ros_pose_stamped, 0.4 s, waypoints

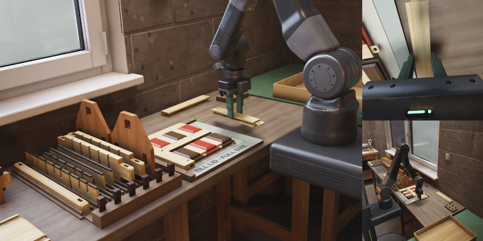R 423 -54 867, 0 0 -100, -9 -100 0, 33. Base. Camera -434 1043 1359, 67 -66 -35, -71 -70 -6
pose: {position: {x: 0.4226, y: -0.0537, z: 0.8669}, orientation: {x: -0.999, y: 0.045, z: 0.000, w: 0.001}}
gripper: {position: 0.0329}
base: {forward: 0.0000, left: 0.0000, turn_left: 0.000}

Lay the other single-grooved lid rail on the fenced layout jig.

pose: {position: {x: 0.3894, y: 0.0098, z: 0.8762}, orientation: {x: -0.964, y: 0.265, z: 0.000, w: -0.001}}
gripper: {position: 0.0229}
